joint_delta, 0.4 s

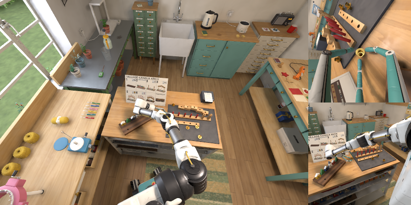R joints 62 16 -96 45 55 -105 -28, 587 -372 27, -33 -69 -64, 28 58 -77, 42, tips 0 -28 200, 24 14 200, -23 14 200. Torso joints 477. Base. Camera 56 -22 1174, 51 -23 -83, -40 -91 1

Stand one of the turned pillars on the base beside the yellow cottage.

R499506502510499498504501t500500500i500500500m500499500 B500500500
